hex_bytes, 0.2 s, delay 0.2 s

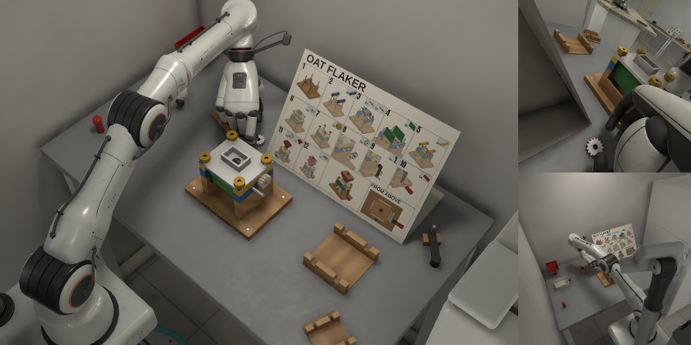R -30 1208 1108, 14 99 -1, -15 1 -99, 25, tips 24 34 155, 24 99 157, 9 62 105, -14 57 94, -31 55 84. Base. Camera 2101, -1 78 63, 100 2 0

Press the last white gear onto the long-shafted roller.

7FA8087FA7EE80D806D02800800800800800800800800800800800800800800800800800800
